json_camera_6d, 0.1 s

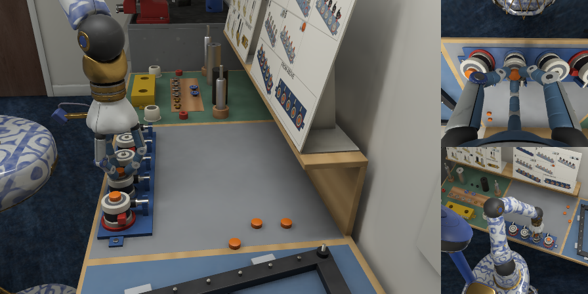R -198 41 752, -1 88 48, 38 -44 82, 17, tips 0 -16 147, 15 8 146, -15 8 146. Base. Camera 479, 1 -87 -49
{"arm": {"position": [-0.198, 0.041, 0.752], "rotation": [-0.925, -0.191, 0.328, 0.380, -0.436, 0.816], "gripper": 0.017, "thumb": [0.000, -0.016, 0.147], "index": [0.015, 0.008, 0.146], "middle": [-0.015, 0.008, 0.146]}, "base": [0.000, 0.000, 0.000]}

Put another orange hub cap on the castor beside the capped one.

{"arm": {"position": [-0.198, 0.042, 0.753], "rotation": [-0.925, -0.191, 0.328, 0.379, -0.437, 0.815], "gripper": 0.015, "thumb": [0.000, -0.016, 0.146], "index": [0.015, 0.008, 0.146], "middle": [-0.014, 0.008, 0.146]}, "base": [0.000, 0.000, 0.000]}
